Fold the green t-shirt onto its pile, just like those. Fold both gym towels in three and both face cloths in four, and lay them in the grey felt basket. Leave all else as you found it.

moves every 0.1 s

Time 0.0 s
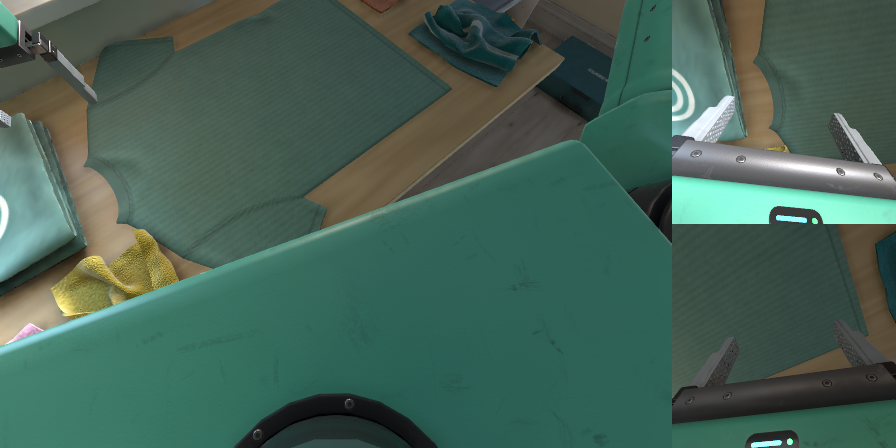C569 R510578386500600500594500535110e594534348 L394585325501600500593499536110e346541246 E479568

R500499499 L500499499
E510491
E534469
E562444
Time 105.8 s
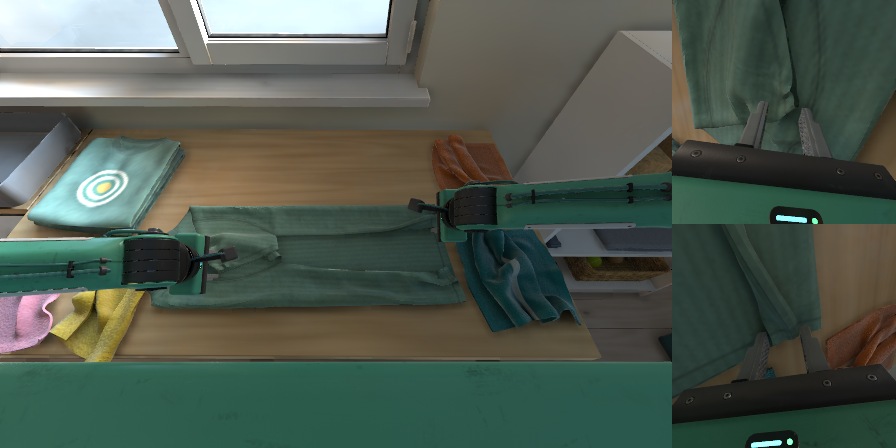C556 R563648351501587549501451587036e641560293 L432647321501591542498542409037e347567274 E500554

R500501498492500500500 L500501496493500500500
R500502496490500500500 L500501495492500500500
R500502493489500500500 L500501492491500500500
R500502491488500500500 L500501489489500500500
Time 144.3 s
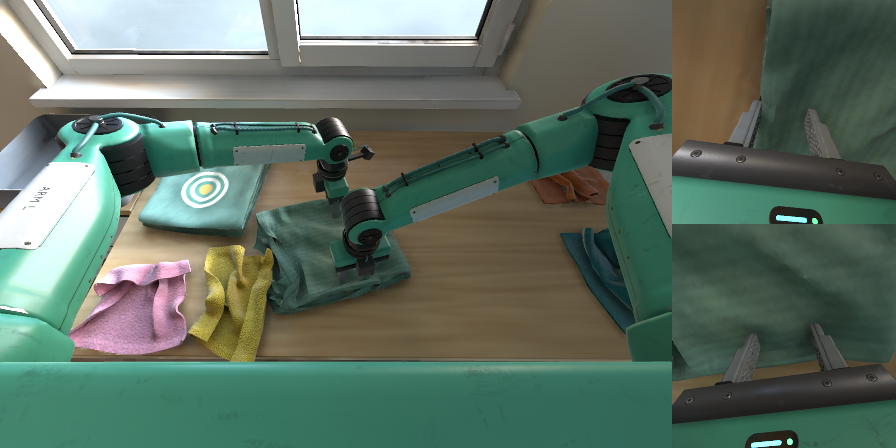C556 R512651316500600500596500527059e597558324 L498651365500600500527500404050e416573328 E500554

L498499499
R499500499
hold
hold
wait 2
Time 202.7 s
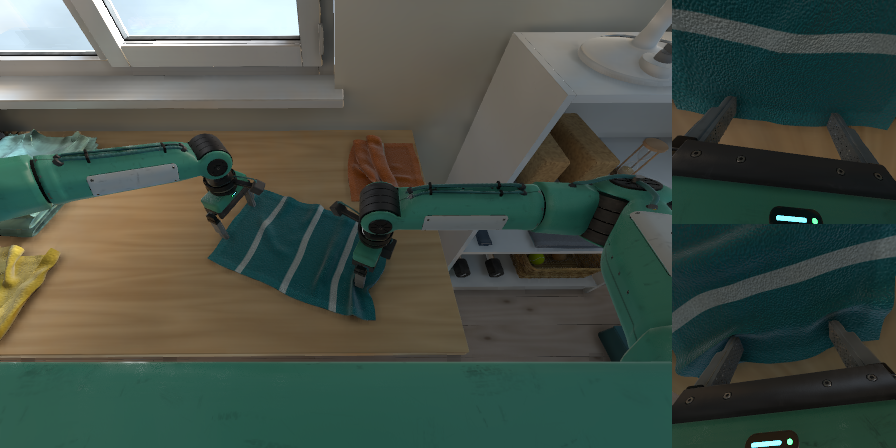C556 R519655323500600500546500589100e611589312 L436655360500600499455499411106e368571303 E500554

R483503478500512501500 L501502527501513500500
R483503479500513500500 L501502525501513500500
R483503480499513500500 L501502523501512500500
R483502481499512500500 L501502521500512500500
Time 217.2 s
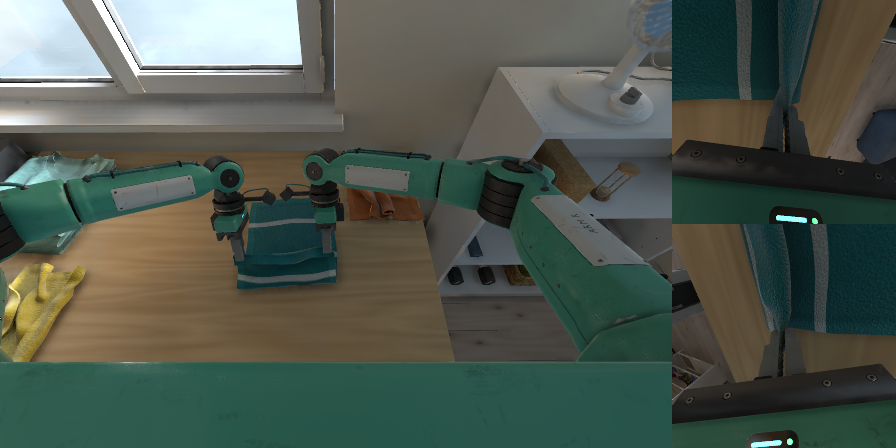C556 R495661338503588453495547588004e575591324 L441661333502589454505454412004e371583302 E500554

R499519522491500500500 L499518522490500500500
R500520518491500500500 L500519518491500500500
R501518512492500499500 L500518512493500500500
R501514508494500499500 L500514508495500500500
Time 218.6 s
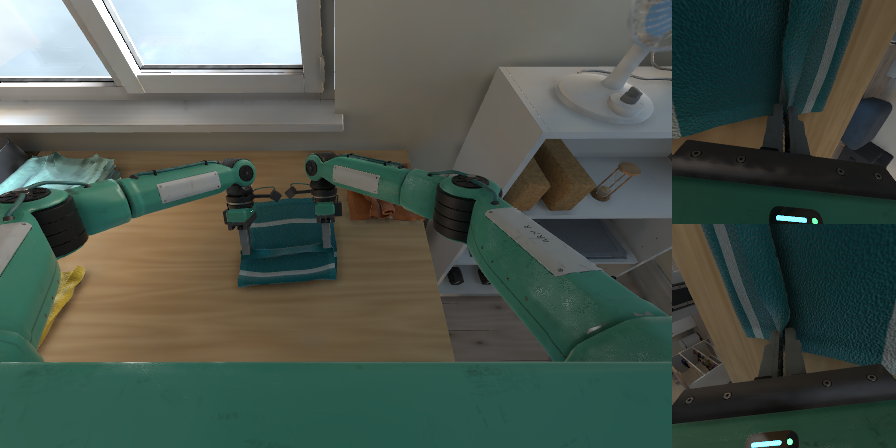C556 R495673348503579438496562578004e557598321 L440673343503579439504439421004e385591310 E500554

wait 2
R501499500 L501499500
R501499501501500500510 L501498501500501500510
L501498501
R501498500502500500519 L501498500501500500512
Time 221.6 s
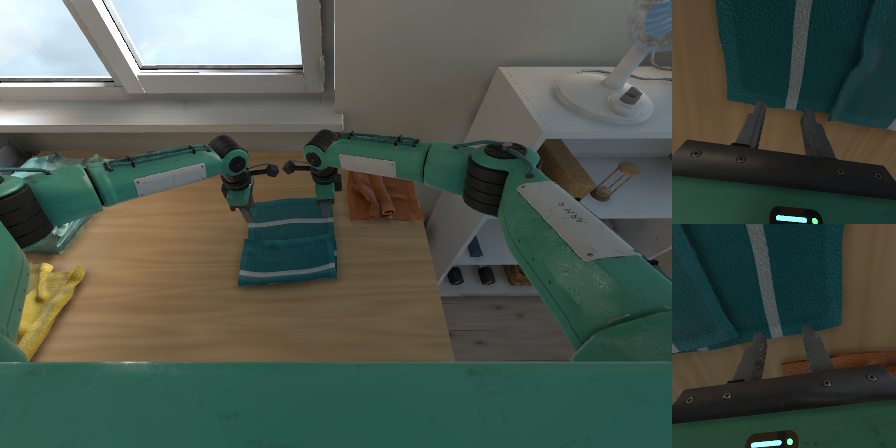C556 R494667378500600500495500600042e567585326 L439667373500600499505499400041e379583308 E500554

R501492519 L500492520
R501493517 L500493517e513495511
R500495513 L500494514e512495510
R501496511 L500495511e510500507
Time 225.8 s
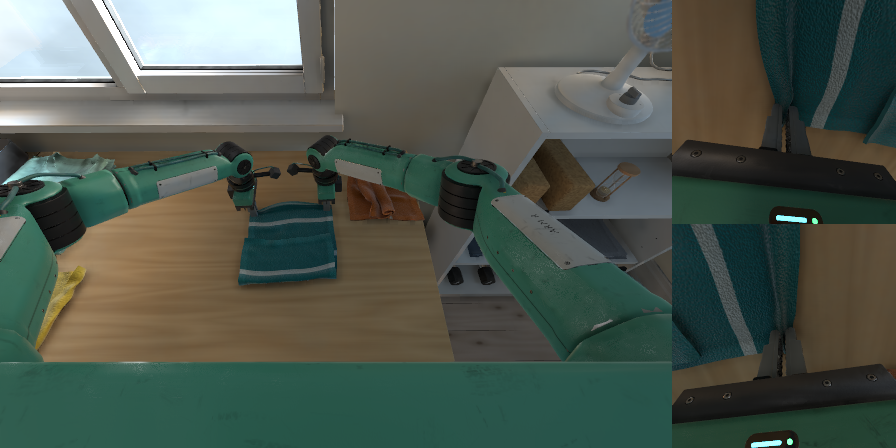C556 R495677386500600501496499600005e558592324 L438678381500600501506501400006e385589311 E500554

L500503494
R501503497
R501503497499500500490 L500502497499500500490
hold
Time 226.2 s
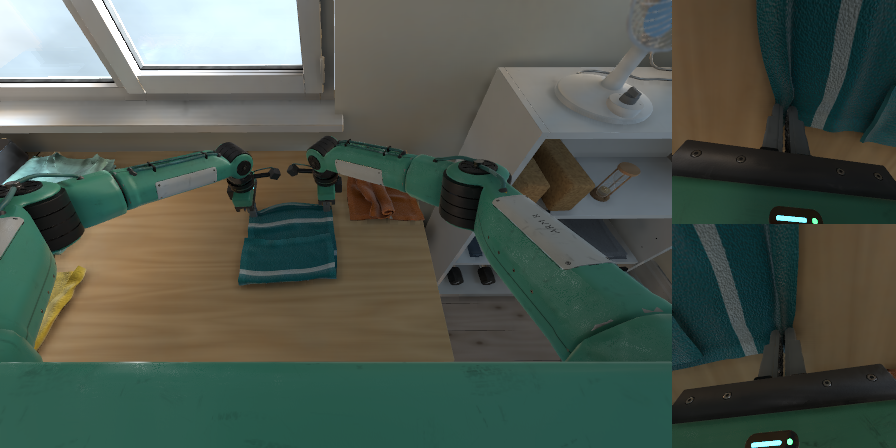C556 R494677386500600501495499600004e559592324 L437678380500600501505501400004e385589311 E500554

L500503498
L500503498500500500500
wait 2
R502501497501500500500 L500501497
R502498496 L500498496501500500500
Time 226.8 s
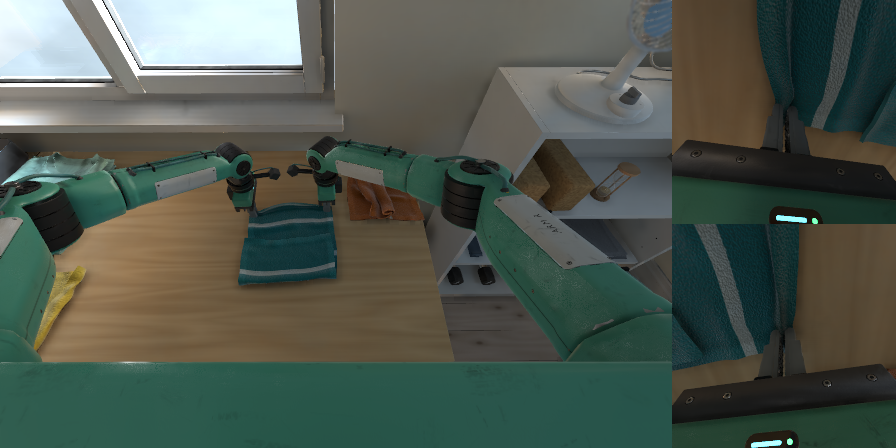C556 R495677385500600502495498600004e559592324 L438678380500600501505501400004e385589311 E500554

R502493494503500500500 L501493494503500501500
R502487492505500500500 L501486492505500501500
R502480489506500500500 L501480489507500500500
R502476486507500501500 L501477485508500500500
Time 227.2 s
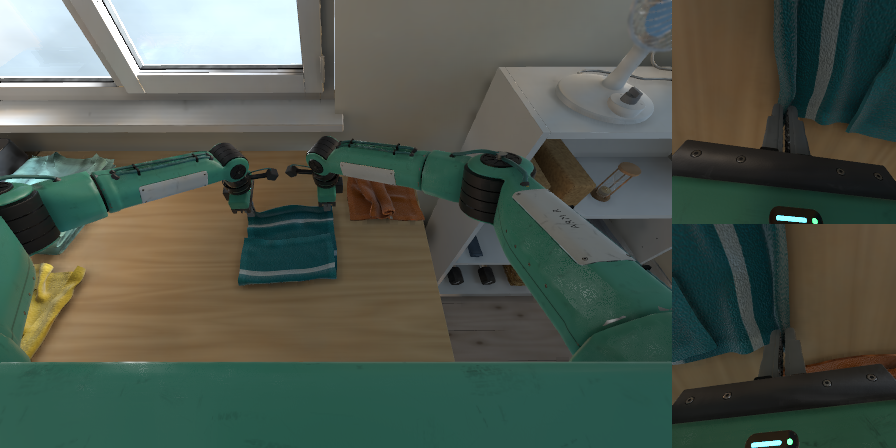C556 R495671381500600509495491599004e567589325 L438671376500600509505509401004e379586307 E500554

R502475481508500501500 L502475480508500501500
R503477477509500500500 L502475476509500501500
R503479474510500500500e522486501 L502478474510500501500
R502482472509500501500 L502482472510500500500
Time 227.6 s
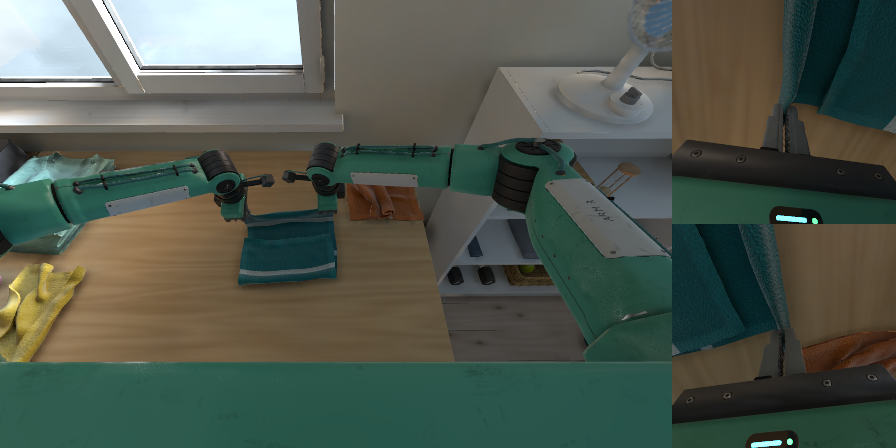C556 R495662372499598521495479598004e579583326 L438662367499598521505521402004e369582300 E500554

R502486470509500501500 L502486470509500500500
R503490469509500500500 L502490468509500501500e485496484
R503495469510500500500 L503495468509500501500
R503500469510500501500 L503499469510500501500
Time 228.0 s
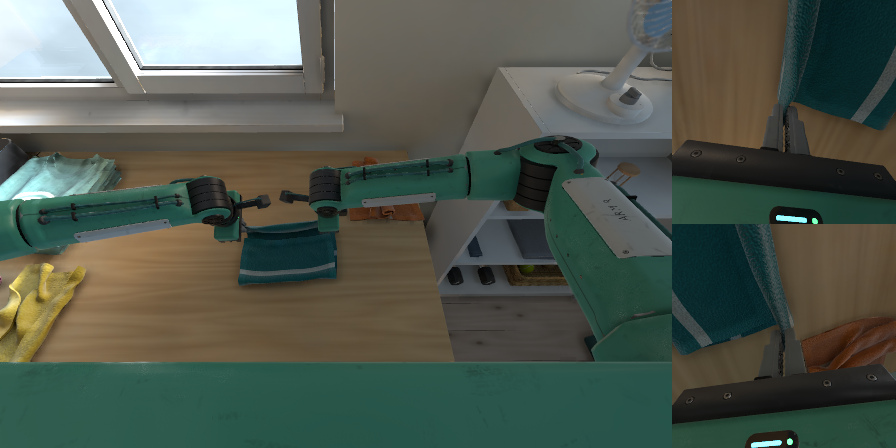C556 R496658357498593537495463593004e585581325 L439658352498593536505536407004e361580292 E500554

R503505470509500501500 L502505469510500501500
R503509472509500500500 L502508471510500500500
R502513474510500500500 L502512474509500500500
R502517476510500501500e496515496 L502516476509500501500
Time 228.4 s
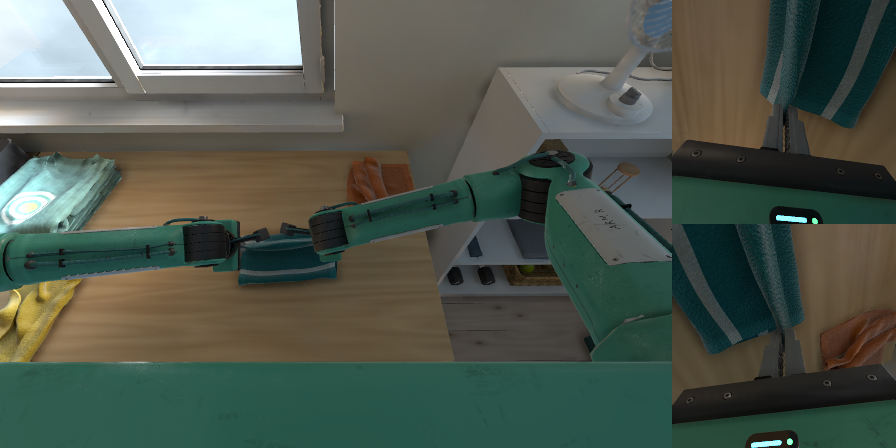C556 R497663345498587550495450587004e587586323 L439663340498587549505549413004e357585285 E500554

R502518480509500501500 L502518480509500501500
R502518484508500500500 L502518484509500501500
R502516488507500500500 L502515488507500500500
R502513492506500500500 L502512492506500500500
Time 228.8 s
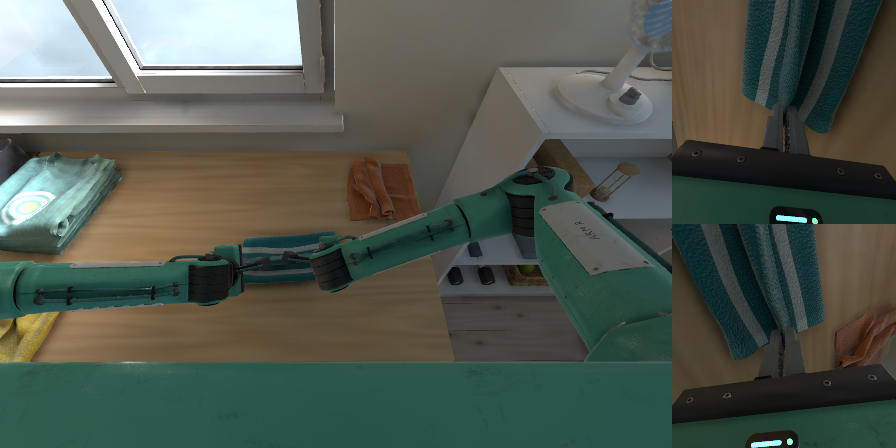C556 R497670339497581559496441580004e585593321 L440670333497581559504559419004e357592281 E500554

R501508496504500500500 L501508495
R501505498 L501505497502500501500
R501502498
R501500499501500501500 L500500499501500500500
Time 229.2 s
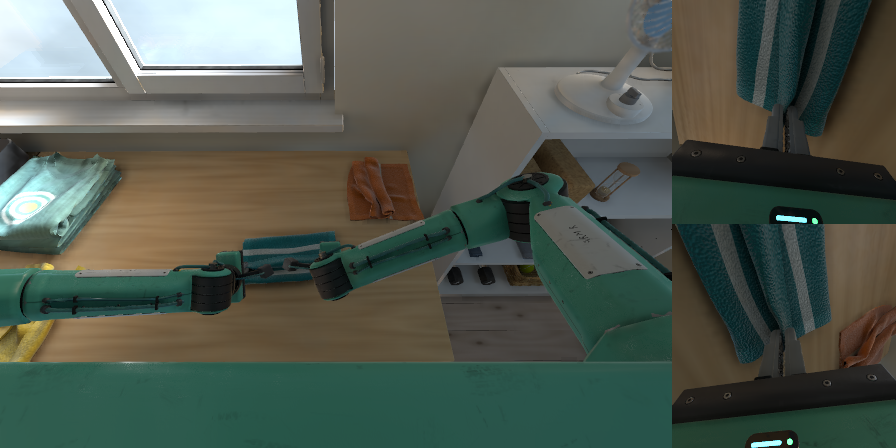C556 R497673338497579561496439579004e584596320 L440673332497579561504561421004e358594280 E500554

hold
hold
hold
R501499498 L501499499
R501499497500500499510 L501499498500500500510
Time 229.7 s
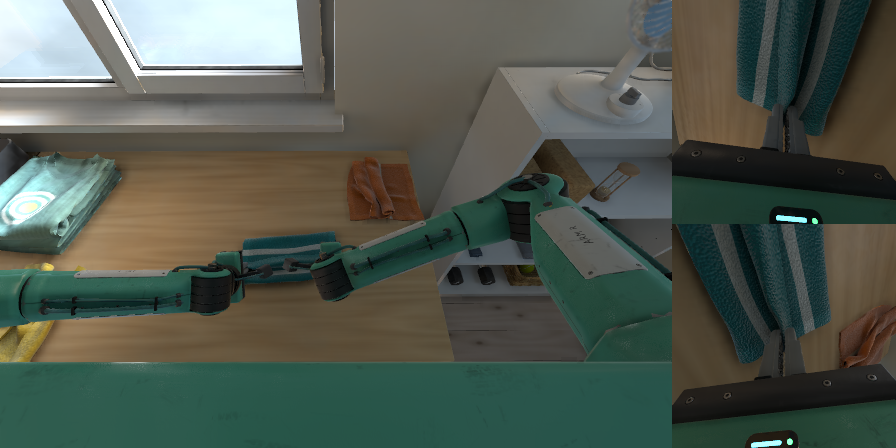C556 R497672338497579561496439579004e584596320 L440673332497579561504561421004e358594279 E500554

R501499497499500499500 L501498497
R500498498498500500512 L501497498499500500517
R500497498497500500500 L501496497497500500500
R501496497496500500510 L501496497495500500511e500493505
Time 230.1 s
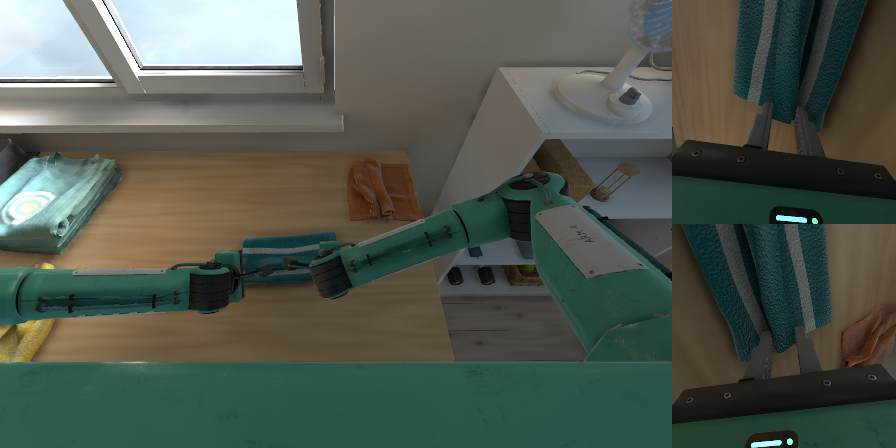C556 R497672337498581558496442581035e584596320 L440672331497581558504558419035e357594280 E500554

R501496496493500500500 L501496496493500500500e500491507
R501497496491500500500 L501497495491500499500
R501499497493500500500 L501499496493500499500
L501499499497500500500
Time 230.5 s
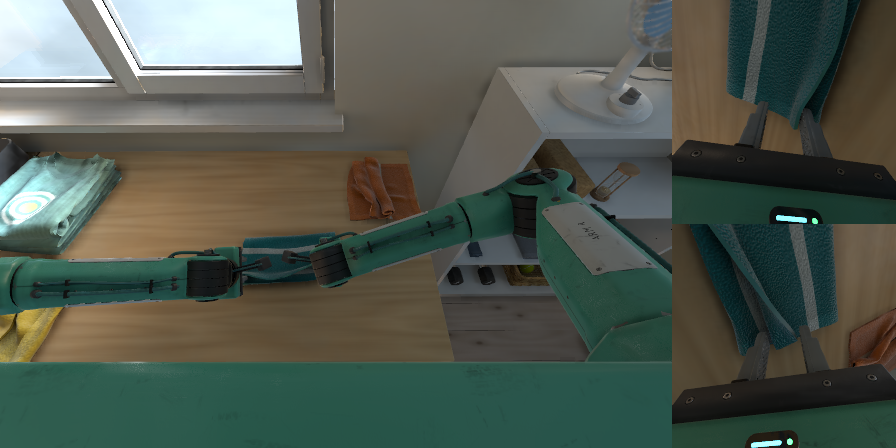C556 R497671336498587550495450587036e586594321 L440671330498587550505550413037e357590281 E500554

R501500499498500500500 L501500499498500500500
R501500499497500500500 L501500499497500500500
R501500499496500500500 L501500499496500500500
R501500498495500500500 L501500498495500500500
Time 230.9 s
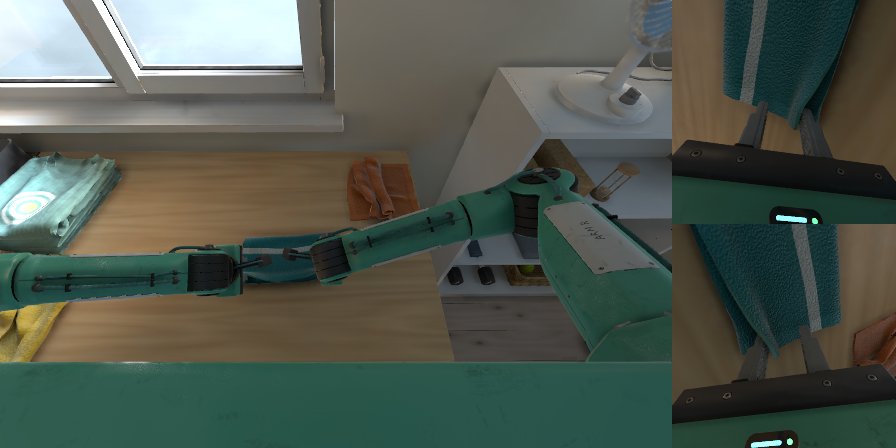C556 R497672336498589545495455589036e586593321 L440671330498589545505545411037e357590282 E500554

R501500497495500500500 L500500497494500500500
R501501496494500499500 L500501496494500500500
R501501495492500499500e499495502 L501501495492500500500
R500501494491500500500 L502501494491500500500
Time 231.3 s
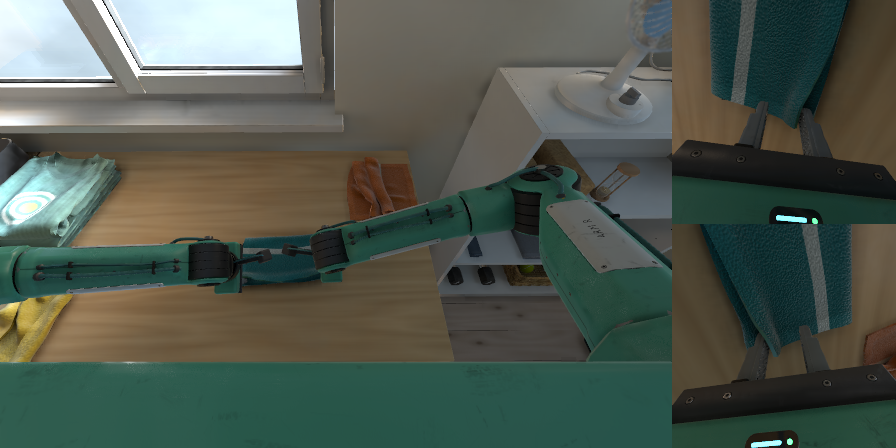C556 R497672335499593536495464593036e586592321 L440672329498593536505536407037e358588284 E500554

R501501493490500500500 L502501493490500499500
R502501491489500499500 L501501491489500499500
R501501488488500499500 L501501488488500500500
R501501485488500500500 L502501484487501500500
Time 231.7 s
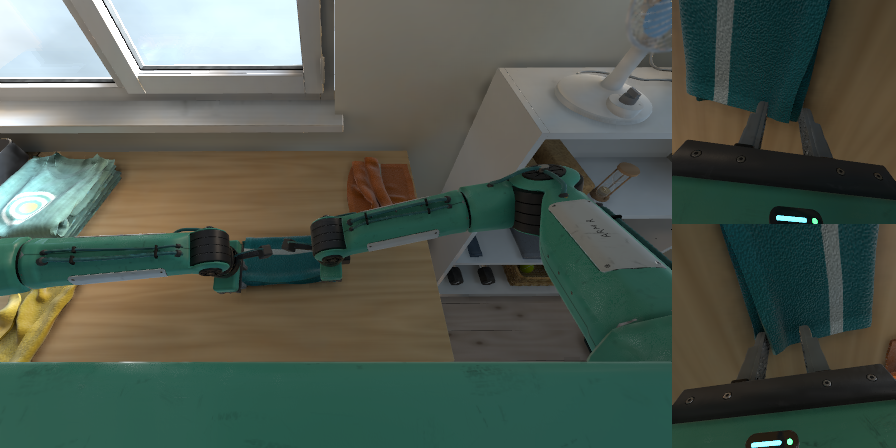C556 R498673330500598518495482598036e587592321 L440673324499598518505518402037e359587286 E500554

R502501479487500500500 L502501478487500499500
R503500475487500499503 L502499475487499499500
R501494481490502499503 L501493482490498499500
R500488490494505500503 L500486492495495500504
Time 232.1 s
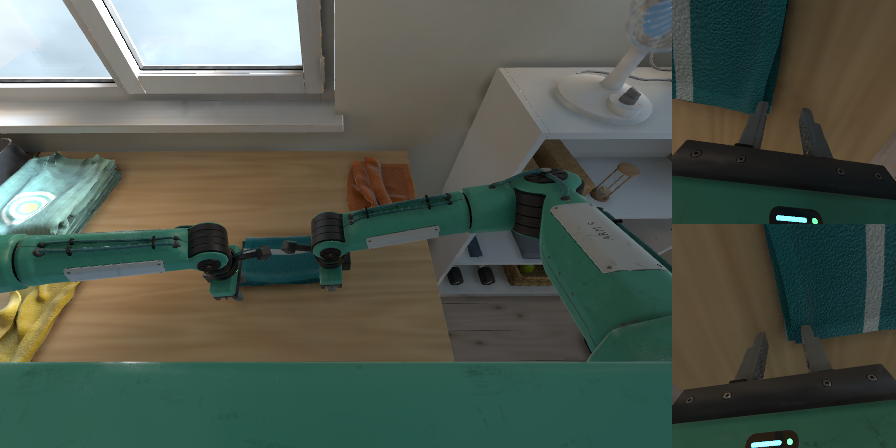C556 R498672322500600501497499600040e587593320 L440671316500600501508501400038e358586286 E500554

R499483496497507500500 L500482497498492500500
R499482499499509500500e500492504 L501482499499490500500e498492502
R499486500500511500500 L501487500500488500500
R499491500501513500500 L501492500500487500500
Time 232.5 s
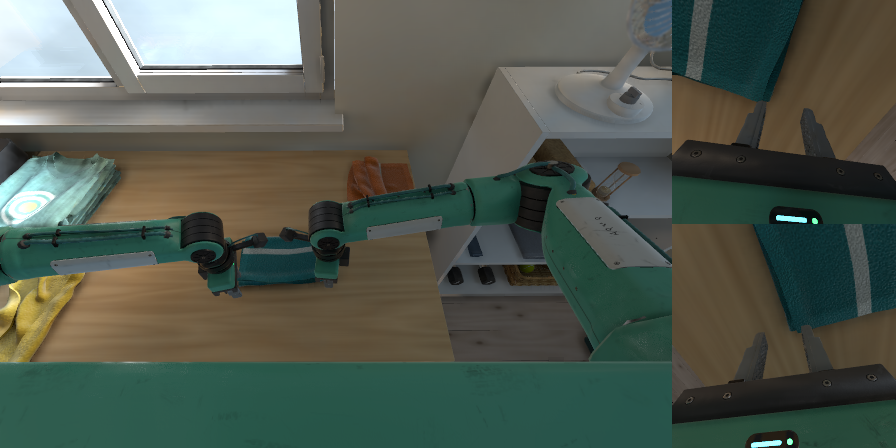C556 R497665322500600500510500599040e588590322 L440665316500600500522500402041e357583286 E500554

R499494500500514500500 L501494500500486500500
R499495500500513500503 L501495501500486500503
R499495501500513500500 L501495502500487500500
R499495501500514500500 L500495502500487500500
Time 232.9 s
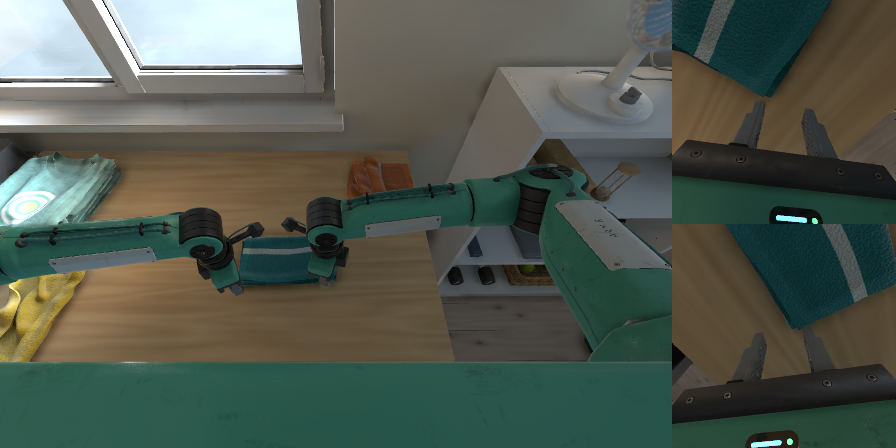C556 R496663323500600500533500594043e587592321 L441663317500600500544500410044e357583285 E500554

R499496502500514500500 L500496502500486500500
R499496503500513500500 L501496502500486500500
R499496503500513500500 L502496503500486500500
R500496503501513500500 L501496503500486500500
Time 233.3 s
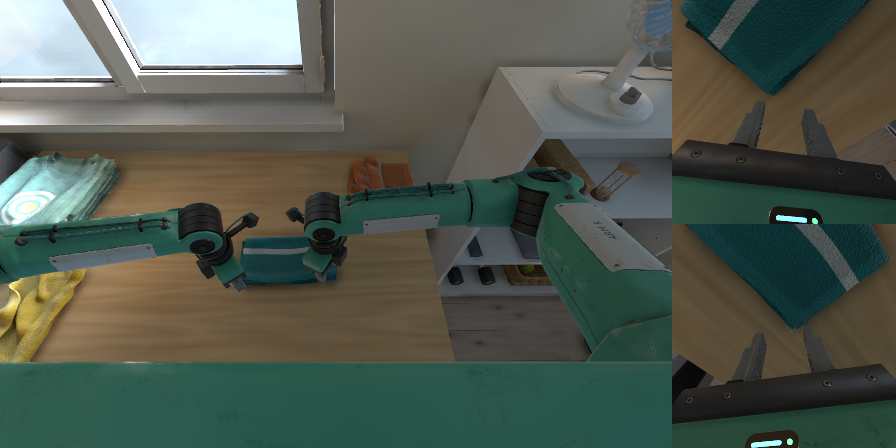C556 R495661324501600499552500585043e587593321 L441661318500600500563500422044e357584285 E500554

R500496503501513500500 L501496504500487500500
R499496504500514500500 L501496505501487500500
R499497505500514500500 L501497505500486501500
R499497505500513500503 L501497505500486500500e503499504
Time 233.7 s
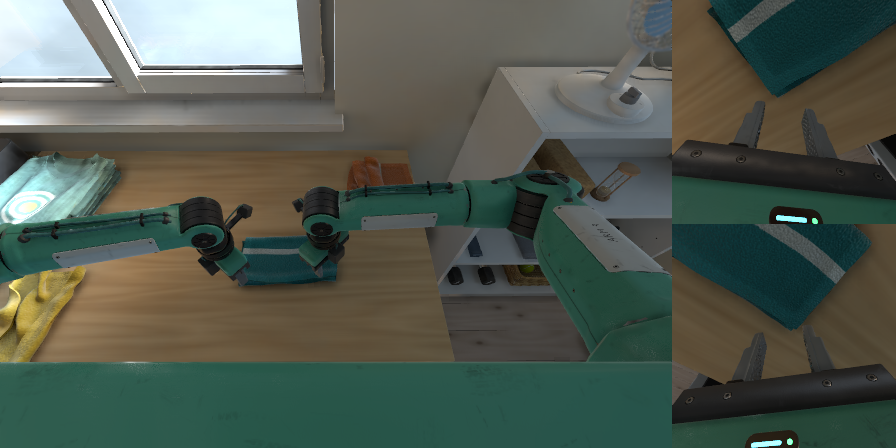C556 R495660326501600500569500572043e587594320 L441660321500600500578500437044e358585285 E500554

R500497505500513501500 L502497506500487500500
R500497505500513501500 L502497506500487500503
R500498506500513500500e498500501 L502497506500486500500
R499498506501514500500 L501497507501486500500
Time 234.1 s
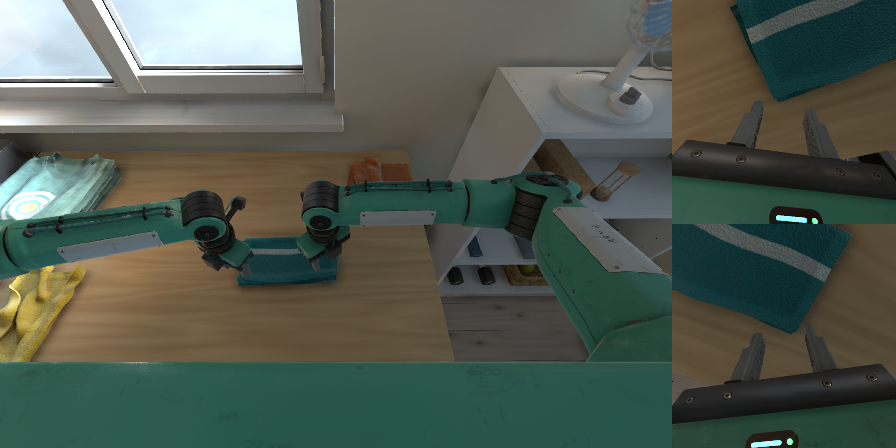C556 R494659329500600500583500556046e586595320 L441659324500600500589500455047e358585287 E500554

R499498507501514500500 L501498508501487500500
R500498507500513500500 L501498508500487500500
R501498508500513500500 L501498508500486500500
R501498508500513500500 L502498508500487500500
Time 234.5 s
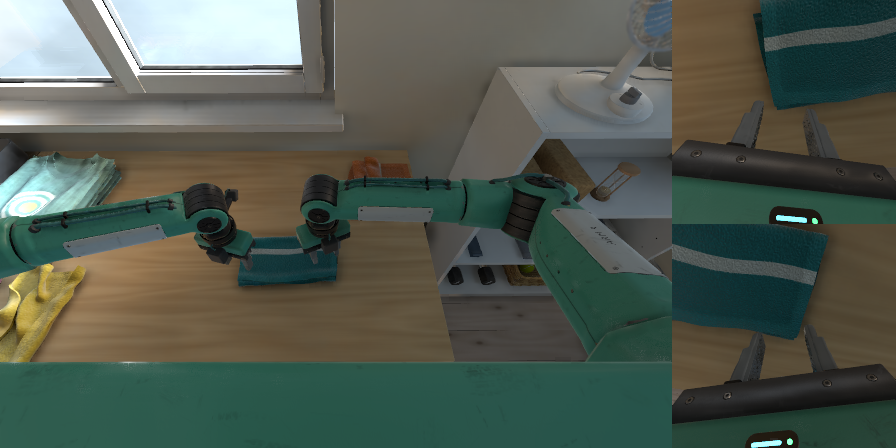C556 R494659333500600500593500538046e586596320 L441659328500600500597500475047e359586288 E500554

R500498508500512500500 L502498508500488500500
R500499507500511500500 L502499508500489500500
R500499507500510500500 L501499507500490500500
R501499507501509500500 L501498507500491500500
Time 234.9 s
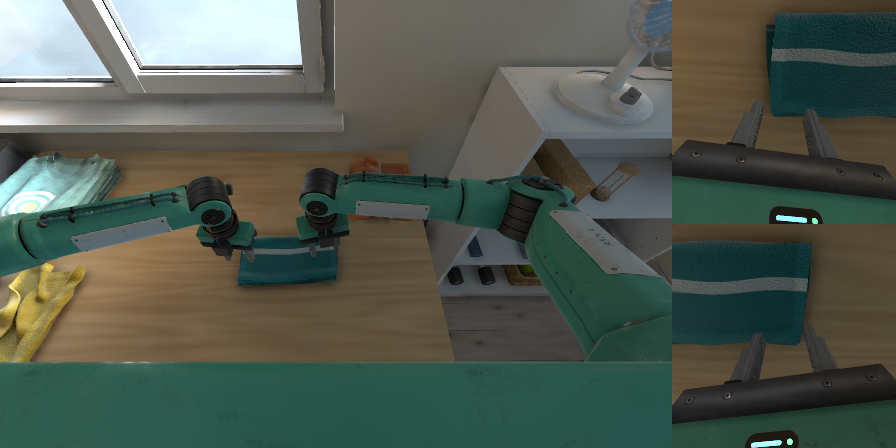C556 R494659337500600499598500522046e585597319 L442659332500600500600500491047e361587289 E500554

R501499506501508500500 L501498506501492500500
R501499505500507500500 L501499505501492500500
R500499504500506501500 L501499504500493500500e503499504
R500499503500505501500 L501499504500495500500e504498505
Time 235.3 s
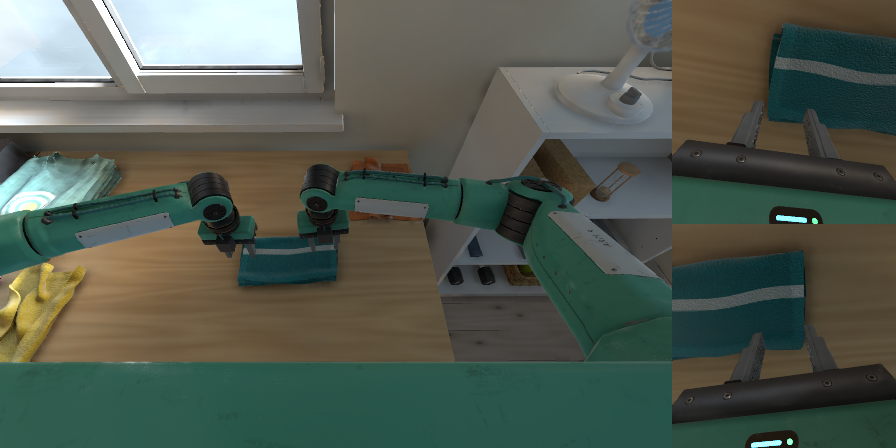C556 R494659339500600499599500511046e584598319 L442659334500600500600500502047e362587290 E500554

R501499503500504500500 L502499503500496500500
R501499502500503500500 L502499502500497500500
R501499501500502500500 L501499501
L501499500500499500500
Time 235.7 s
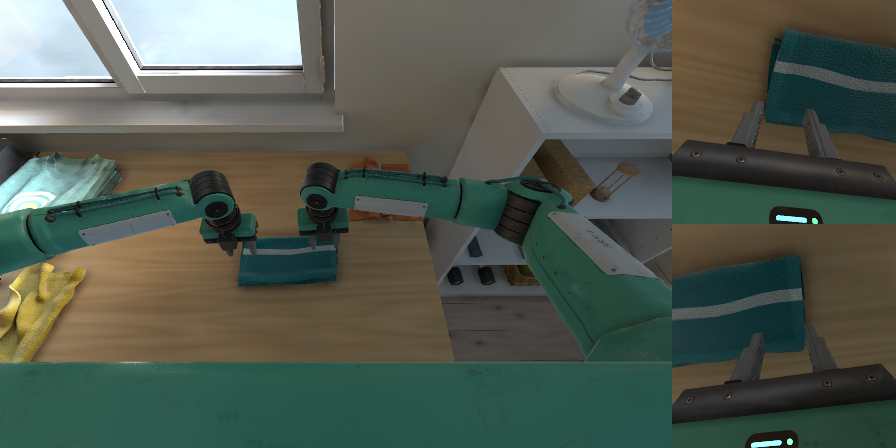C556 R494659340500600499600500507046e584598319 L442659335500600500600500506047e362587291 E500554

hold
hold
R499512501501501500504 L504512503500500501503
R498525503501502500500e494509497 L508524507501501501500
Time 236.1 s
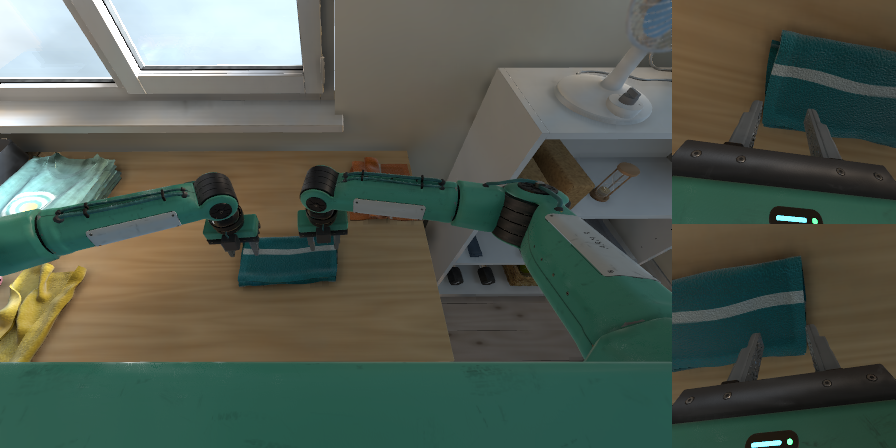C556 R493663341500600500600500506050e584599319 L443663337500600500600500506050e364589292 E500554

R499530503501502500500e495511496 L507529506
R500527502e496511495 L503527503
R500516499 L501516500
hold
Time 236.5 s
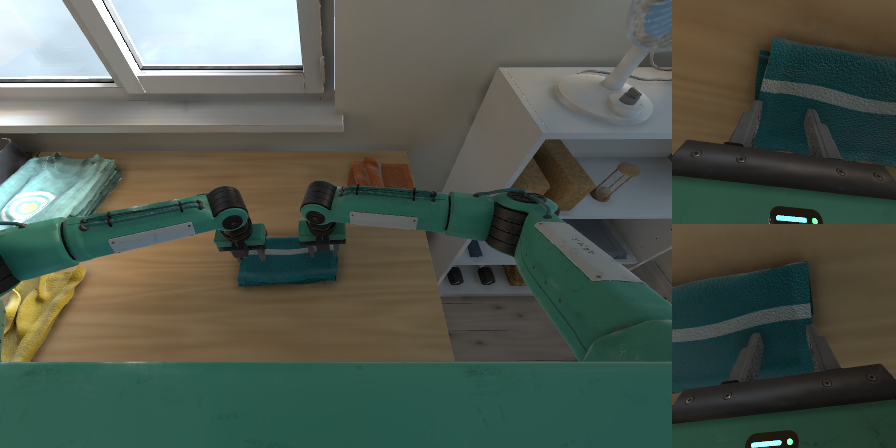C556 R493672342500600501600500505050e582603317 L444672338499600500600501506050e367594292 E500554

L501499499
hold
R502500499 L501500499
R502504499500501501500 L501504500499501500500
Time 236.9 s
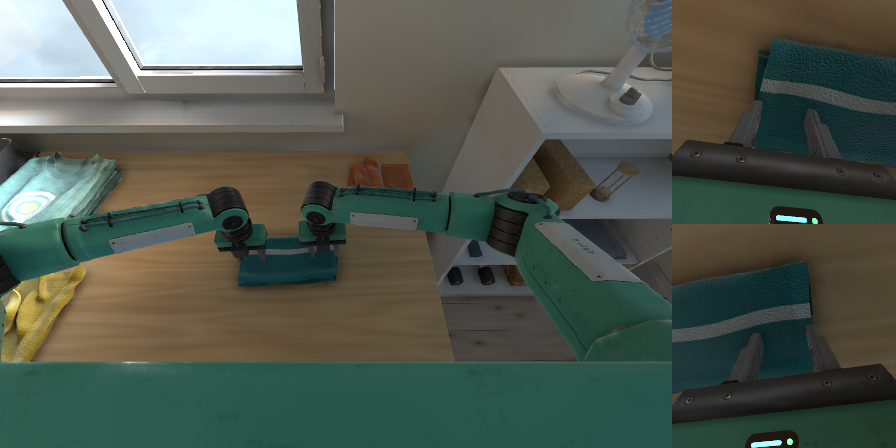C556 R493672342500600501600500505050e582603317 L444672338500600501600500506050e367594293 E500554

R502509499499501501500 L501509500
R501510500 L501510500
R501509500 L501508499
R501508499 L501506499
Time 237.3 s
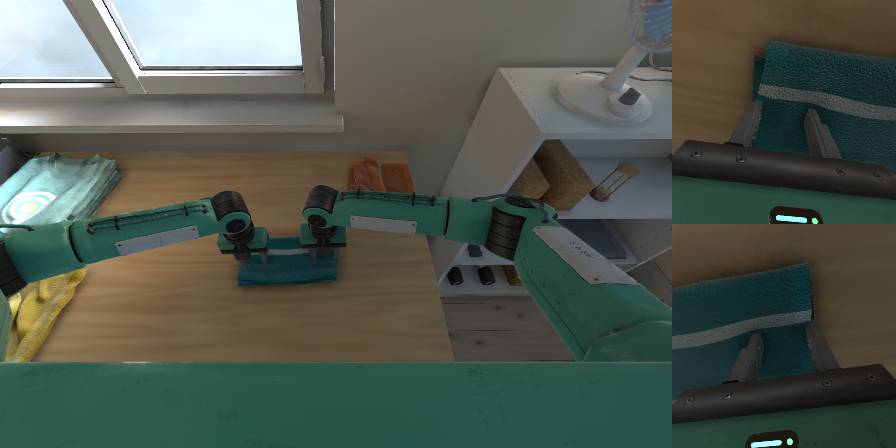C556 R493676342499600500600501504050e581606316 L444677339500600500600500505050e368596293 E500554

L501505499
R501504499 L501504499
L501503499
R501503499
L501502499
hold
R501503499500500500490 L501502499500500499490
